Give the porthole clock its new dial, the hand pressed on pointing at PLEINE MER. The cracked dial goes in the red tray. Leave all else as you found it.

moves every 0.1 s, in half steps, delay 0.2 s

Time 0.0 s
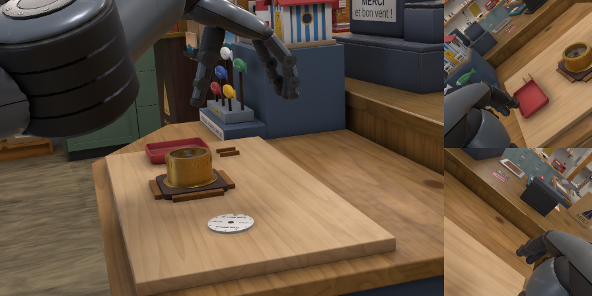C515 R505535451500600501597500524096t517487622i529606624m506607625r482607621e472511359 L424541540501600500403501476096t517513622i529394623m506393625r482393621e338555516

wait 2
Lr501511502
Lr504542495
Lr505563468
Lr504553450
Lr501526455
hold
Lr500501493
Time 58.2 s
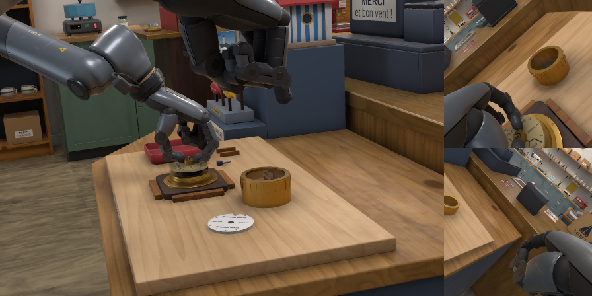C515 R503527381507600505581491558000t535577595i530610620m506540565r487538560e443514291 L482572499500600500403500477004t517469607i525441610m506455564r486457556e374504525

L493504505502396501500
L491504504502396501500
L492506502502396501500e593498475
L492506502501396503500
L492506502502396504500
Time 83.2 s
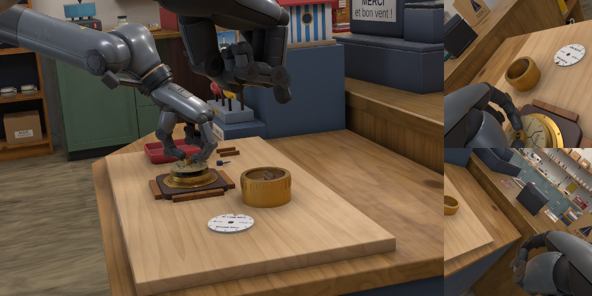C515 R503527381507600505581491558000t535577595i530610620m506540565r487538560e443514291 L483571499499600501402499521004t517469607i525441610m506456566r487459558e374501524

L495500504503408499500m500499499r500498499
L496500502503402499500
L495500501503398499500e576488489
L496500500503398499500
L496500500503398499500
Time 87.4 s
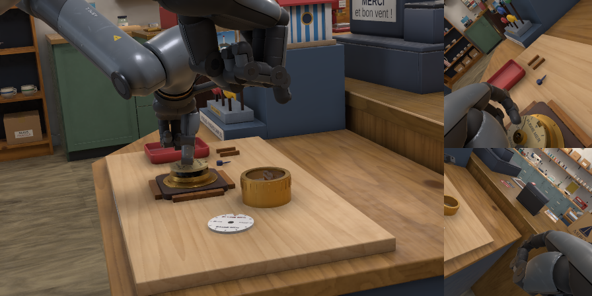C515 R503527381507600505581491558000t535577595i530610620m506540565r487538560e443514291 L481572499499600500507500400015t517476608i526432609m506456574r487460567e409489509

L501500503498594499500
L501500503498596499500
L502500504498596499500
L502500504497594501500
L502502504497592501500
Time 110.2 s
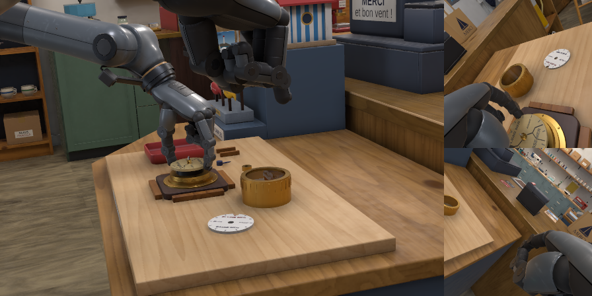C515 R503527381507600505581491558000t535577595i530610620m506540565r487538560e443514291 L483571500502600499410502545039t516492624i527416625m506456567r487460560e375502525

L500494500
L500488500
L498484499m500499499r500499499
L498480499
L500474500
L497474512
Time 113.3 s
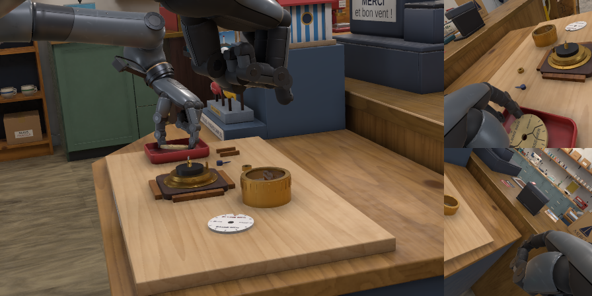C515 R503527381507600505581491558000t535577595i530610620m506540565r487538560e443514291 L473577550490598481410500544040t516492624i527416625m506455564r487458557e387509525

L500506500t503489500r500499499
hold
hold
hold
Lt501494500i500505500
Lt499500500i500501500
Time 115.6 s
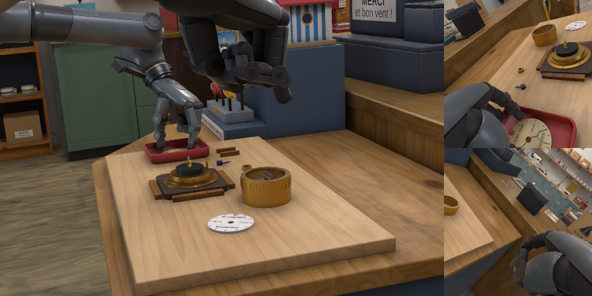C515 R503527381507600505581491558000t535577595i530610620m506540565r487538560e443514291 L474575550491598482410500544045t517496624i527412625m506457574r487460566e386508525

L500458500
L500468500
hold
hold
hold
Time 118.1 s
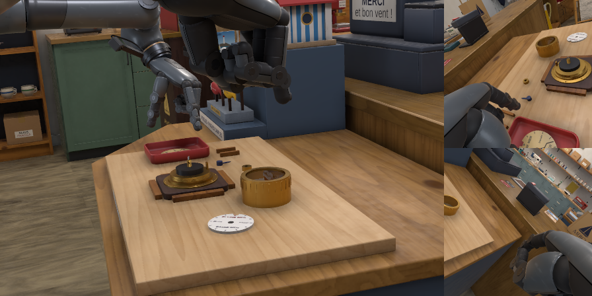C515 R503527381507600505581491558000t535577595i530610620m506540565r487538560e443514291 L474566550491598482410500544066t517510623i529399625m506457575r487460567e385506525

Lt500490488i499507494
Lt500496493i500510487
Lt500497494i499510486
Lt500499499i500500501
Lt500493497i500502503m500500498r500500498
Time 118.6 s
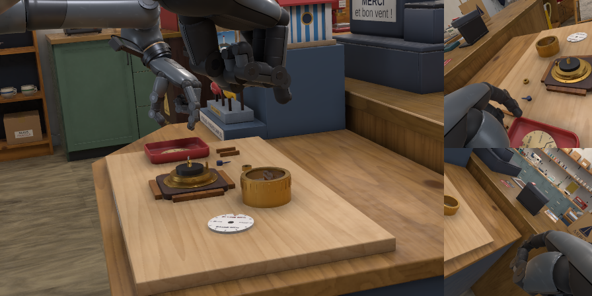C515 R503527381507600505581491558000t535577595i530610620m506540565r487538560e443514291 L474566550491598482410500544036t517488613i527416620m506457575r487460567e385506525

Lt500499500i500501498m500499500r500499500
Lt500498500i500506493m500500499r500500499
Lt500497501i500506495m500500497r500500497
Lt500495500r500500497
Lt500502500i500498500m500500502r500500501
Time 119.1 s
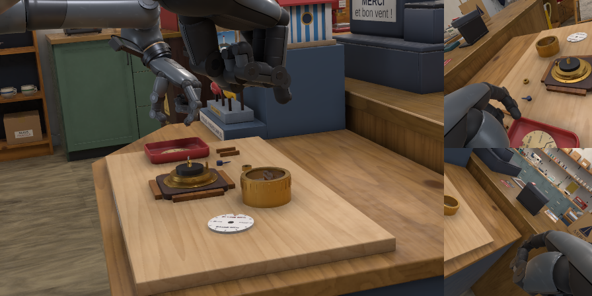C515 R503527381507600505581491558000t535577595i530610620m506540565r487538560e443514291 L474566550491598482410500544030t517485611i527422613m506456574r487459566e385506525

L504490481500494500500t500501500i500498500m500500502r500500502
L511474453502486501500t500499499i500501499m500500499r500500499e464478498
L518474425504478500500t500496499i500504499r500500497e452470495
L524486403506470501500m500500497e451480497
L527498393506466501500t500505499i501495500m500500503r500500503
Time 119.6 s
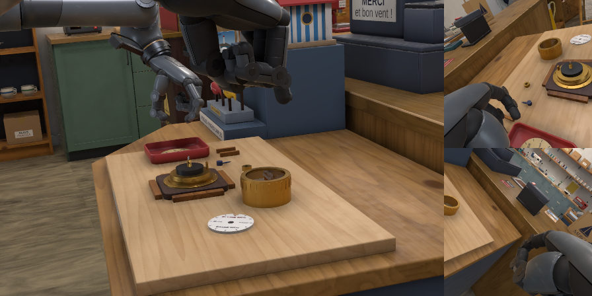C515 R503527381507600505581491558000t535577595i530610620m506540565r487538560e443514291 L475563545491598482408499539027t517484611i527424612m506456573r487460565e381504525

L527502393507466500500t500505498i501495499m500500504r500500504
L528502392507466500500t500505499
L526500391507466500500
L527500389505466499500i500499500
L529500390505466499500
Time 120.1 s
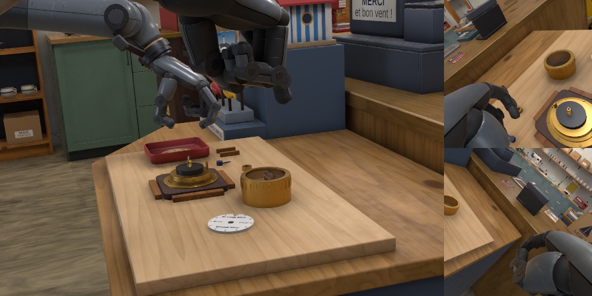C515 R503527381507600505581491558000t535577595i530610620m506540565r487538560e443514291 L482562518496599486401497510030t517485609i527422610m506456574r487460566e371501524

L530500393505466499500
L529500394507464500500e570490492
L527500393507464500500e583484484
L528500392505466499500e596484474
L529500390505464499500e607486463
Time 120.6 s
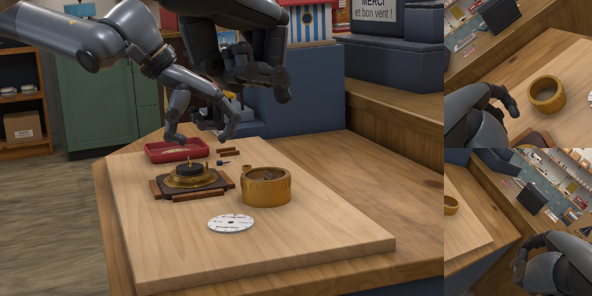C515 R503527381507600505581491558000t535577595i530610620m506540565r487538560e443514291 L489562488499600492402498478031t517486609i527421610m506456575r487460566e383500523

L530502393507462500500e616486447
L525522408506462501500e611494440
L518556432506464501500e597508441
L509562461504474500500e565518459
L503542488
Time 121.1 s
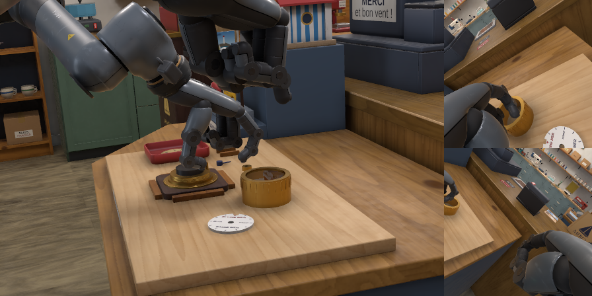C515 R503527381507600505581491558000t535577595i530610620m506540565r487538560e443514291 L497564459501600498415500447031t517486609i527421610m506456575r487460566e412496511

L498520499
hold
hold
hold
L501510498499498502500t500504504i500497504
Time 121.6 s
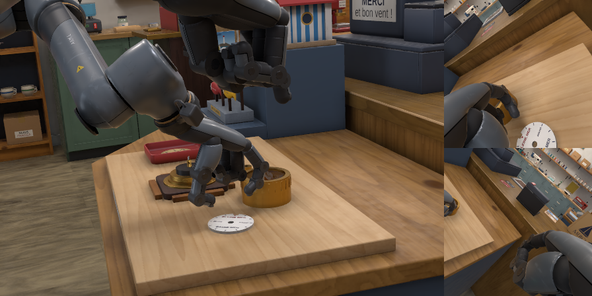C515 R503526381507600505581491558000t535577595i530610620m506540565r487538560e443514291 L498574454501600500422501437031t517486609i527421610m506456575r487460566e421499506

L499522497t500507508i500493509
L498526499502500501500
L498524499
L500518500t500501502
L500516500
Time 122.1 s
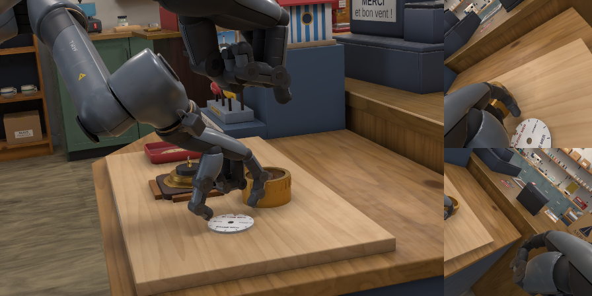C515 R503527381507600505581491558000t535577595i530610620m506540565r487538560e443514291 L498578454500600501423500437041t517493617i527414619m506456575r487460566e422502505

L500514500
L498510499
hold
Lt500501501
L499510502i500501501
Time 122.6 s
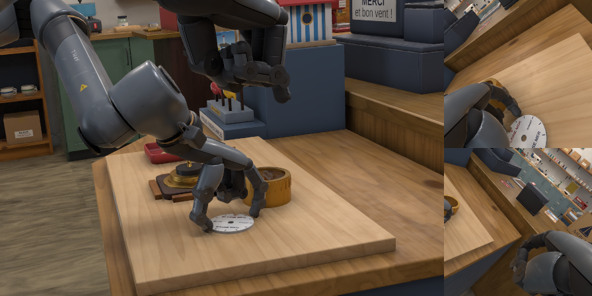C515 R503526381507600505581491558000t535577595i530610620m506540565r487538560e443514291 L498580454500600500423501437041t517493617i527414619m506456575r487460566e423503505

hold
Lt501498497i500504496
Lt501492490i500509489
Lt500488490i499512490
Lt500493496i500502499
Lt500498502i499505502m500500499
Lt501497503i499509501m500500497r500500497
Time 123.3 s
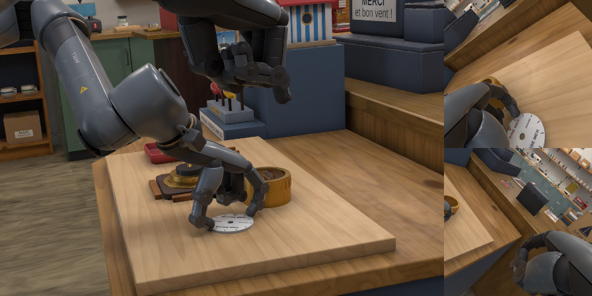C515 R503527381507600505581491558000t535577595i530610620m506540565r487538560e443514291 L498582454500600500423500437035t517488611i527417612m506456575r487460566e423503505

Lt501496502i499510499
Lt501493499i499510497m500500497r500500497
L498504499t501492498i499510497m500500497r500500497
Lt502491498i499511497m500500497r500500497
Lm500500497
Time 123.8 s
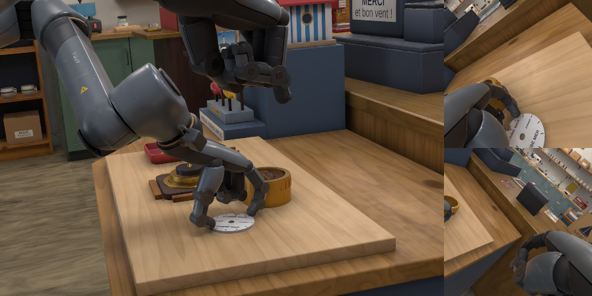C515 R503527381507600505581491558000t535577595i530610620m506540565r487538560e443514291 L498581454500600501423500437035t517489613i527418614m506456571r487460563e423503505

Lm500500497r500500497
L498502499
L498500499t502490499m500500497r500499497
L498496499
L500492500
L501486498m500499498r500499499
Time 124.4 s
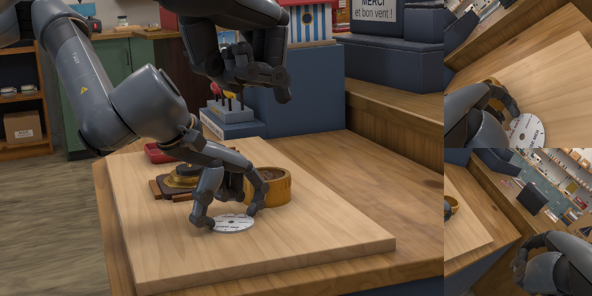C515 R503527381507600505581491558000t535577595i530610620m506540565r487538560e443514291 L498581454500600501423500437035t517489612i527419613m506456567r487459559e423503505

L500480500
L500474500
L499468502500502500500
L499450506500516500500e471472513
L497436512500532500500
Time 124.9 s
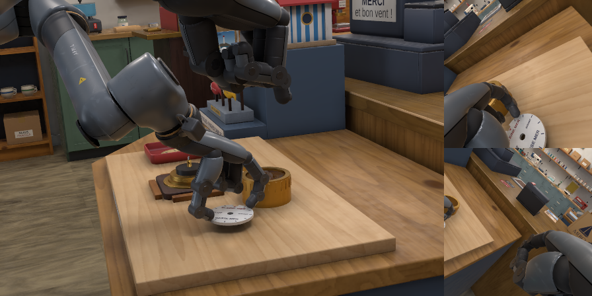C515 R503527381507600505581491558000t535577595i530610620m506540565r487538560e443514291 L498577454500600501423500437036t517489613i527419613m506455564r487458557e422502506

L489442531500544500500
L481458553498550499500
L477480572497550501500
L472496583499548502500
L470500587500546500500
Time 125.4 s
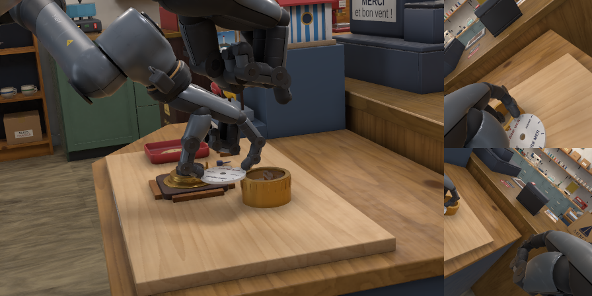C515 R503527381507600505581491558000t535577595i530610620m506540565r487538560e443514291 L495563462501600500405501468036t517489613i527419613m506455564r487458557e402497517

L471500585500546500500
L471502585499546502500
L472502588499546502500
L472502588500546500500
L474502580500544500500
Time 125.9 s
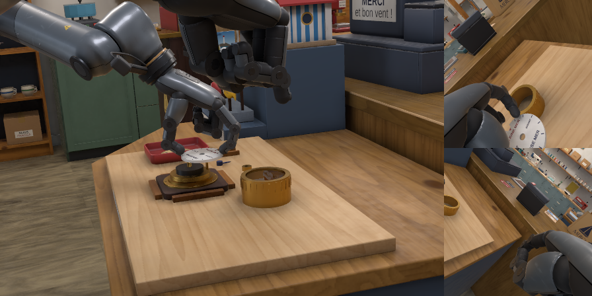C515 R503527381507600505581491558000t535577595i530610620m506540565r487538560e443514291 L487563486500600499401500512036t517489613i527419613m506455564r487458557e378500524

L484508548500528500500
L494512515
L500510500
hold
hold
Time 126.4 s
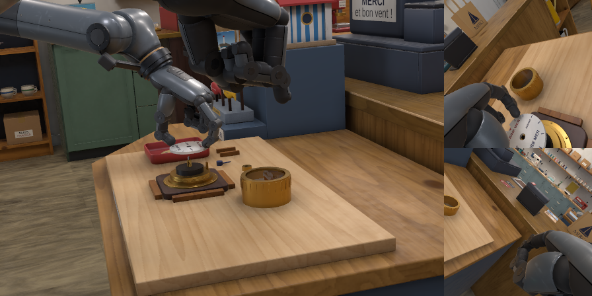C515 R503527381507600505581491558000t535577595i530610620m506540565r487538560e443514291 L483565500501600499407501536036t517489613i527419613m506455564r487458557e373501524

hold
hold
L497502498
L494506499501498503500
L496508500e501494498
L498510499
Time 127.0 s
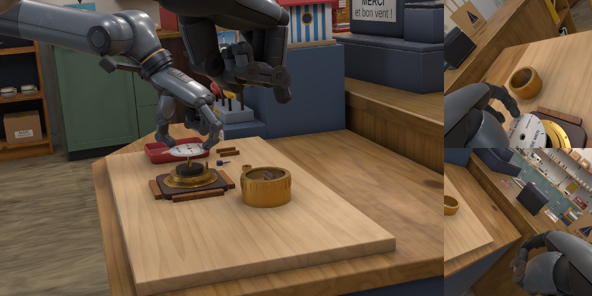C515 R503527381507600505581491558000t535577595i530610620m506540565r487538560e443514291 L483565500500600499407501536036t517489613i527419613m506455564r487458557e374501524

L500510500
L499514502
L500514500
L500514500
L498512499
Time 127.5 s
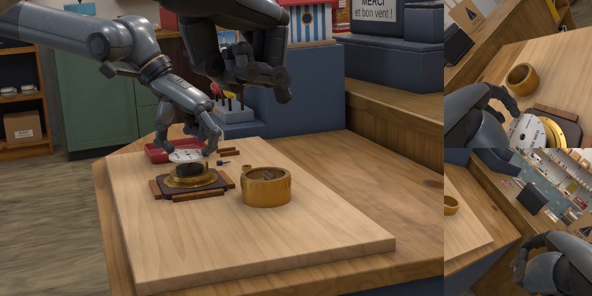C515 R503527381507600505581491558000t535577595i530610620m506540565r487538560e443514291 L482568500499600500406499535036t517489613i527419613m506455564r487458557e374501524

L498510499
L500508500
L500508500
L500506500
hold
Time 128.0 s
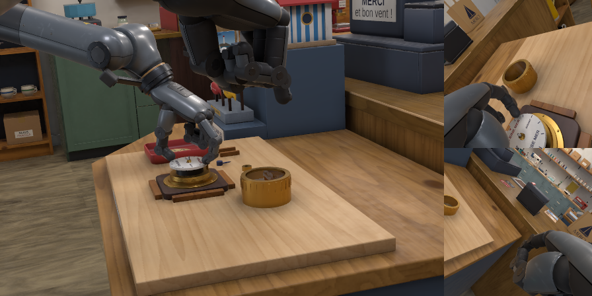C515 R503527381507600505581491558000t535577595i530610620m506540565r487538560e443514291 L483571500499600499406499535036t517489613i527419613m506455564r487458557e375501524

hold
Lt502492499i499508498
L500498500t501497500i500503500
L500496500t500501501i500499501
L500494500t500502502i500498502
L498490499t499503503i500497503
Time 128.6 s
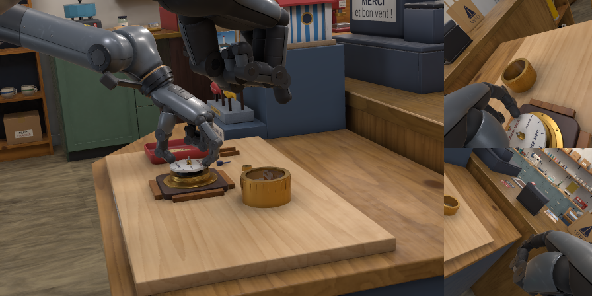C515 R503527381507600505581491558000t535577595i530610620m506540565r487538560e443514291 L483572500499600499406500535036t517489613i527419613m506455564r487458557e375501524

L498486499t500503503i500497504m500501504r500501503
L500480500m500500506r500501505
L500474500m500500506r500501505
L500472500t500500501m500500506r500501506
L500474500m500500505r500501505
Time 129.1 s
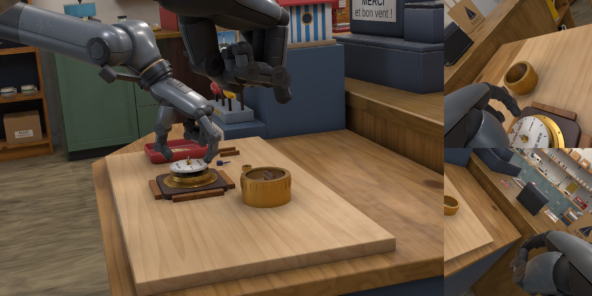C515 R503527381507600505581491558000t535577595i530610620m506540565r487538560e443514291 L482569500499600500406500535041t517493616i527415618m506456567r487459559e374501524

L499484502m500501504
Lr500500502
Lm500500501
hold
Lt500497496i500503496
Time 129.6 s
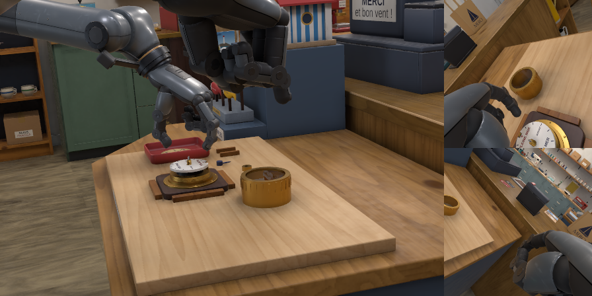C515 R503527381507600505581491558000t535577595i530610620m506540565r487538560e443514291 L482564500499600500406500535040t517493617i527415618m506457574r487460566e373500524

Lt500492491i499509491
Lt500488491i499512491
Lt500489494i499511495
Lt500497500i500498500
Lt501496499i500503499m500500499r500500499
Lt500497499i500503499m500500501r500500501
Lr500500501
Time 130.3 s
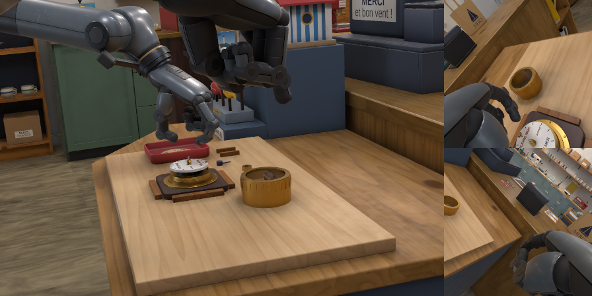C515 R503527381507600505581491558000t535577595i530610620m506540565r487538560e443514291 L482564500499600500406500535022t517480608i526428609m506456575r487460567e373500524

Lt500501500i500501500m500500501r500500501
Lt500498499i500503499m500500498r500500498
Lt500500501i500500501m500500499r500500499
Lt500498499i500503499r500500499
L505500503500502500500t500500501i500500501m500500501r500500501
L532500521500510500500
L560500540500518500500
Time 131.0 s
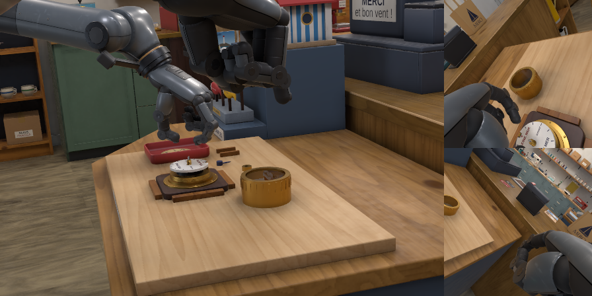C515 R503527381507600505581491558000t535577595i530610620m506540565r487538560e443514291 L482564500499600500406500535017t517477608i526431609m506456574r487460566e373500524

L573500549498520499500
L573502549499520497500e580504489
L571504548501524498500
L566512545501526498500
L547542534501524498500
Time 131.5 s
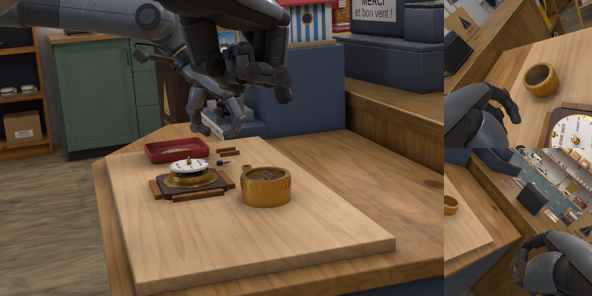C515 R503527381507600505581491558000t535577595i530610620m506540565r487538560e443514291 L499564511500600499414500550016t517477608i526431609m506456575r487460567e395502521

L527564520501520498500
L510554510501512498500
L501530505
hold
hold
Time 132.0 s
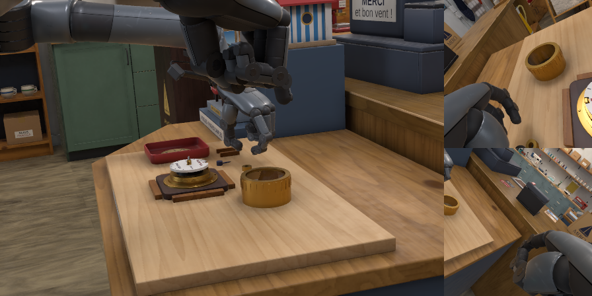C515 R503527381507600505581491558000t535577595i530610620m506540565r487538560e443514291 L508575517500600499424500565016t517477608i526431609m506456575r487460567e407510519

L500500500
hold
hold
hold
hold
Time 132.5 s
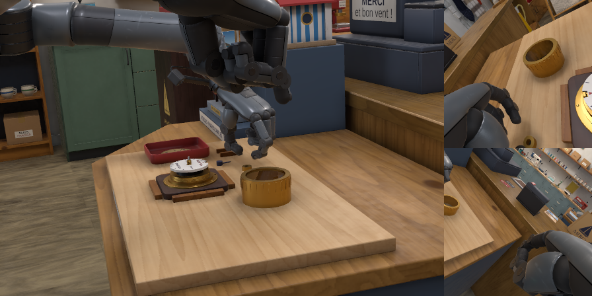C515 R503527381507600505581491558000t535577595i530610620m506540565r487538560e443514291 L508576517500600500424501565016t517477608i526431609m506456575r487460567e407511519

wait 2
L497512501
L496526502498500499500
L499530502e501506498
L500524500
L500516500
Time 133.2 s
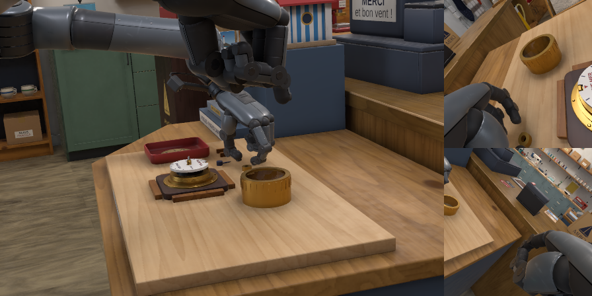C515 R503527381507600505581491558000t535577595i530610620m506540565r487538560e443514291 L508580518501600499424501565016t517477608i526431609m506456575r487460567e407512519

L500512500
L500506500
Lt500500499
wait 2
Lt500497500i500503500
Lt500496500i500505500
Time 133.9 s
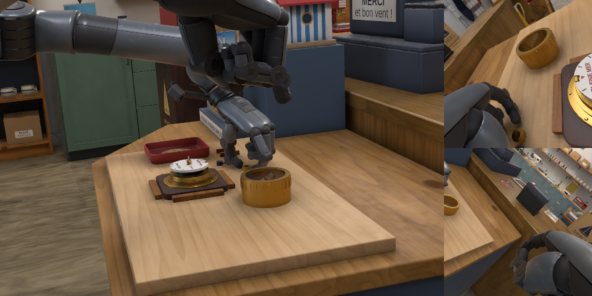C515 R503527381507600505581491558000t535577595i530610620m506540565r487538560e443514291 L508583518501600499424501565016t517477607i526432609m506456575r487460567e408513519

hold
Lt500497500i500505500
Lt500497500i500505500
Li500505500
Lt500497500i500505500
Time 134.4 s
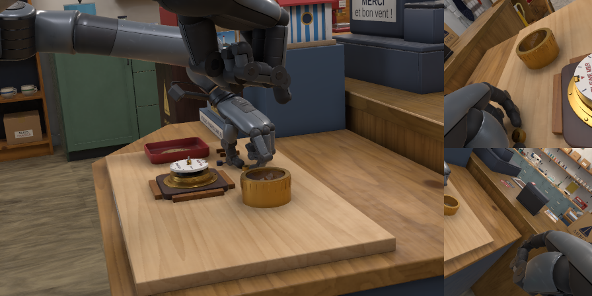C515 R503527381507600505581491558000t535577595i530610620m506540565r487538560e443514291 L508583517501600499424501565009t517473607i525438609m506456575r487460567e408513519

Lt500497500i500505500
Lt500501500i500501500
Lt500499499i500502498m500500499r500500499
Lt501496498i500504497m500500497r500500497
Lt501495498i500505497
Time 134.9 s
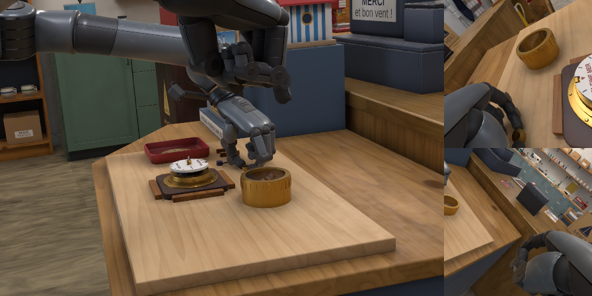C515 R503527381507600505581491558000t535577595i530610620m506540565r487538560e443514291 L508583517501600499424502565006t517471607i525441609m506456575r487460567e408513519

L500502500m500500497r500500497
Lt500495499i499506498m500500497r500500497
Lm500500497r500500497
Lm500500497r500500497
hold
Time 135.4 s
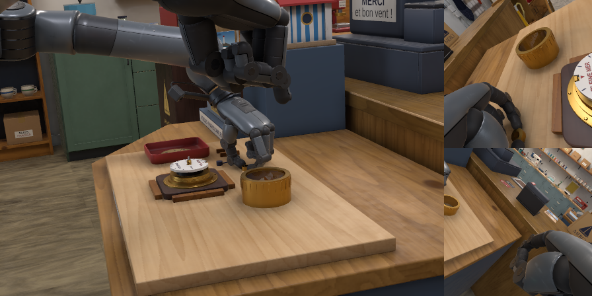C515 R503527381507600505581491558000t535577595i530610620m506540565r487538560e443514291 L508583518501600499424501565005t517470607i525441608m506456570r487460562e408513519

L500500500m500500497r500500497
L500496500
L500492500
L500486500t502495498m500500497r500499498
L500482500
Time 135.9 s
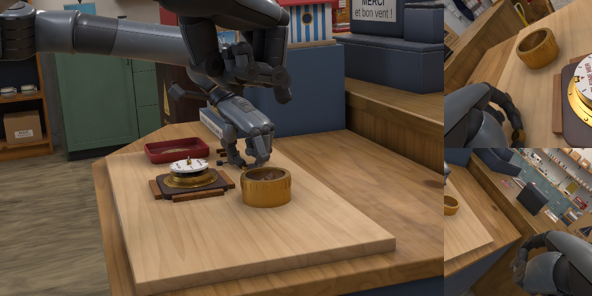C515 R503527381507600505581491558000t535577595i530610620m506540565r487538560e443514291 L508583518501600499424501565005t517470607i525442609m506456566r487460558e408513519

L500480500500494500500
L500470500500466500500m500499499r500498499
L499462502502436501500e455444506
L497460498502428501500
L496464495500430500500e465440493
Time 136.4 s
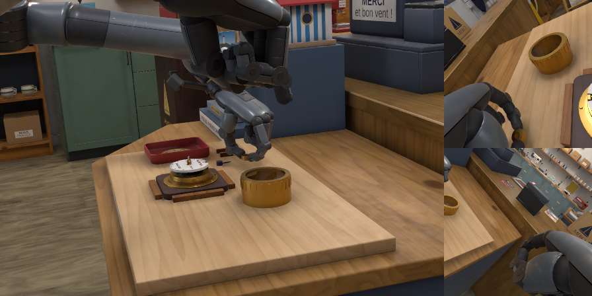C515 R503527381507600505581491558000t535577595i530610620m506540565r487538560e443514291 L508577518501600499413501550005t517470607i525442609m506455563r486458556e404509520

L492470493500432500500e473446491
L489474491500434500500e472466496
L485476489500434500500e474494506
L483480490501426498500
L484486488501420498500
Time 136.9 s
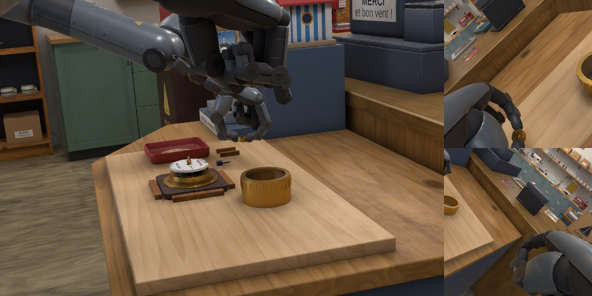C515 R503527381507600505581491558000t535577595i530610620m506540565r487538560e443514291 L505568516500600500402500482005t517470607i525442609m506455563r486457556e394495519

L481490485500418500500
L479494481500416500500
L474496478500416500500e538482478
L467498476500418500500e543480474
L464500474501418503500e547484471
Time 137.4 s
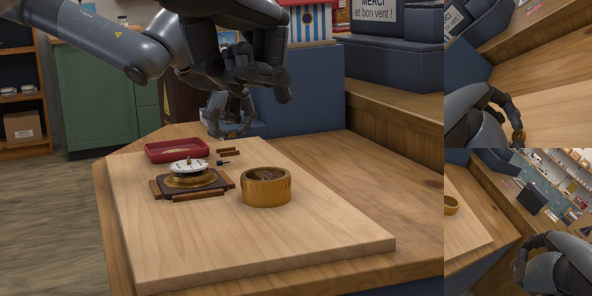C515 R503527381507600505581491558000t535577595i530610620m506540565r487538560e443514291 L500565512501600500436500424005t517470607i525442609m506455563r486457556e396494518

L464502474501418503500e550488469
L465500473499416502500e549490468
L467500474499418502500e548490465
L465500473498418503500e544490463
L465500473498416503500e540494467
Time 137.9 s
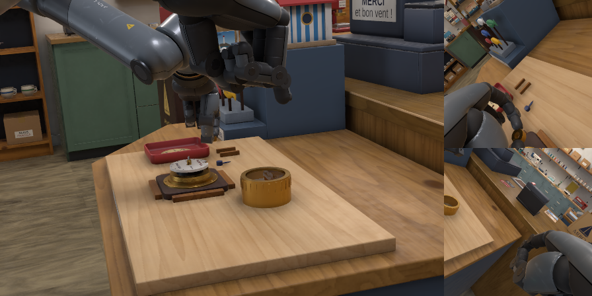C515 R503527381507600505581491558000t535577595i530610620m506540565r487538560e443514291 L490565505502600500508500400005t517470607i525442609m506455563r486457556e408490511

L465502473499416502500e534498473
L467504474499424502500e527488469
L480510484498452503500e519484472
L493512492e513490482
Le507498492
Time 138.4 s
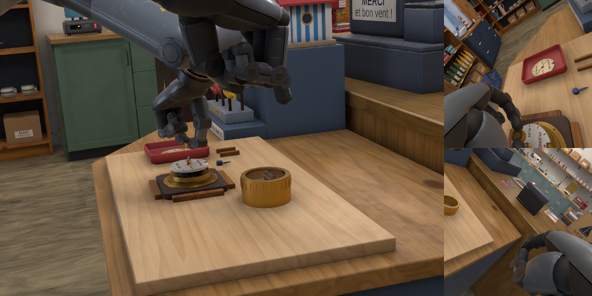C515 R503527381507600505581491558000t535577595i530610620m506540565r487538560e443514291 L481566499501600501572500430005t517470607i525442609m506455563r486457556e417488503

L501504498
L500500500498500499500
hold
hold
L501506498
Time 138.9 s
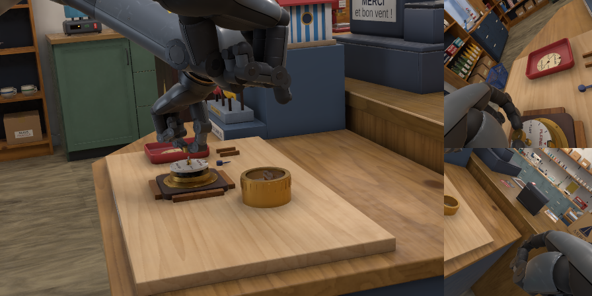C515 R503527381507600505581491558000t535577595i530610620m506540565r487538560e443514291 L481568499500600500574499433005t517470607i525442609m506455563r486457556e418487500

L504512498501500503500
L504514498
L501512498500500500500
L499512502
L499510502
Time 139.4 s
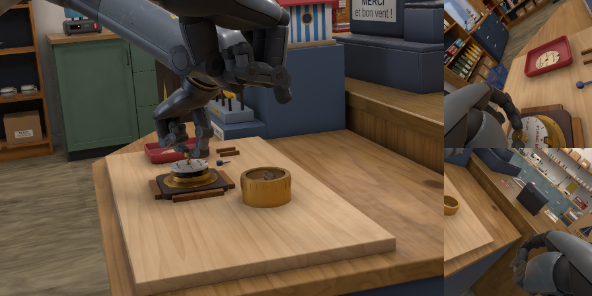C515 R503527381507600505581491558000t535577595i530610620m506540565r487538560e443514291 L481570498499600500574501433005t517470607i525442609m506455563r486457556e420488500

L500508500
L501506498
L501506498
hold
hold
